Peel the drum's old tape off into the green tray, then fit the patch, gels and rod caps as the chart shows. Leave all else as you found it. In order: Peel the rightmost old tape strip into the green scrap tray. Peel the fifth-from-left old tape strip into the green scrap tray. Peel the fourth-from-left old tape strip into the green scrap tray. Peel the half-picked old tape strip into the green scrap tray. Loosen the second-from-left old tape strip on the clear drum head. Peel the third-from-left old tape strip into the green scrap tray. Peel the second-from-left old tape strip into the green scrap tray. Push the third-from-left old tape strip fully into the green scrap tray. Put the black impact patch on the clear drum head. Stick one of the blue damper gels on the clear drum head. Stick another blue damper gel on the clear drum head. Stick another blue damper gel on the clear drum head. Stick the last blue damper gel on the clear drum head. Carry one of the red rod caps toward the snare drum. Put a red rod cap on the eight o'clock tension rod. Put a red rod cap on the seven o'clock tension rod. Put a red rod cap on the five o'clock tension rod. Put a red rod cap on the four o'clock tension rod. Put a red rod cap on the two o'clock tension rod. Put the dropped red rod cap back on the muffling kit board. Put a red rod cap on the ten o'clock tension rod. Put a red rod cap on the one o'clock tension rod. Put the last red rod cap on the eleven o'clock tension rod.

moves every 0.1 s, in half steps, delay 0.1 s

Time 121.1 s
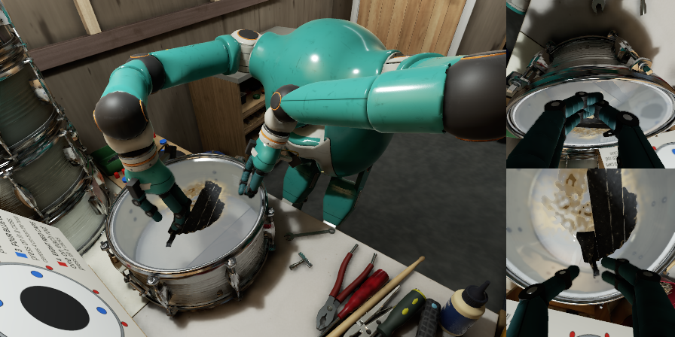C540 R451613346501600500596499473031t500475646i512523646m488524646e432564418 L491622372458591495501495400000t500495639i512509637m488502644e561543322

R499528498
R499532498500500500500
R499528498
R498518499
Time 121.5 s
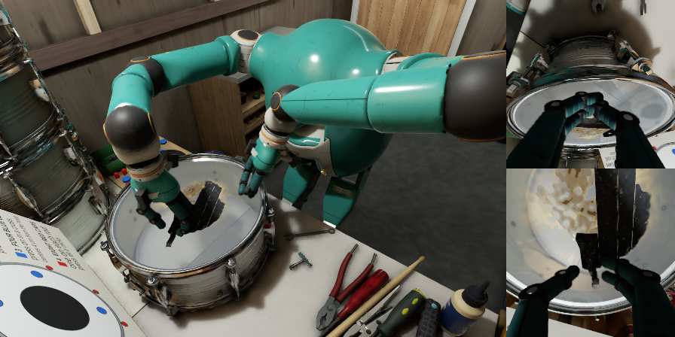C540 R451619346500600500598500478031t500475646i512523646m488524646e431566418 L491622372458591495501495400000t500495639i512509637m488502644e561543322

hold
hold
R499502496t500505500i500496500m500496500
R501502496
R501502496t500505500m500496500
